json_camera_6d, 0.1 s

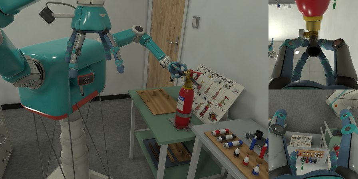R -97 -62 471, -4 91 42, 39 -37 84, 126, tips 0 -73 123, 72 0 123, 0 72 123, -72 0 123. L 277 -94 1150, 30 41 -86, 66 56 50, 31, tips 0 22 123, 21 0 122, 0 -23 123, -23 0 123. Base. Camera 683, 4 -91 -42
{"right": {"position": [-0.097, -0.062, 0.471], "rotation": [-0.920, -0.200, 0.337, 0.390, -0.372, 0.843], "gripper": 0.126, "thumb": [0.000, -0.073, 0.123], "index": [0.072, 0.000, 0.123], "middle": [0.000, 0.072, 0.123], "ring": [-0.072, 0.000, 0.123]}, "left": {"position": [0.277, -0.094, 1.150], "rotation": [-0.690, 0.717, 0.102, 0.658, 0.561, 0.502], "gripper": 0.031, "thumb": [0.000, 0.022, 0.123], "index": [0.021, 0.000, 0.122], "middle": [0.000, -0.023, 0.123], "ring": [-0.023, 0.000, 0.123]}, "base": [0.000, 0.000, 0.000]}

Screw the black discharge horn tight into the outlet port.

{"right": {"position": [-0.097, -0.063, 0.471], "rotation": [-0.920, -0.198, 0.337, 0.389, -0.372, 0.843], "gripper": 0.126, "thumb": [0.000, -0.073, 0.123], "index": [0.072, 0.000, 0.123], "middle": [0.000, 0.072, 0.123], "ring": [-0.072, 0.000, 0.123]}, "left": {"position": [0.276, -0.094, 1.151], "rotation": [-0.917, 0.373, -0.142, 0.261, 0.830, 0.493], "gripper": 0.030, "thumb": [0.000, 0.021, 0.123], "index": [0.020, 0.000, 0.123], "middle": [0.000, -0.022, 0.123], "ring": [-0.023, 0.000, 0.123]}, "base": [0.000, 0.000, 0.000]}
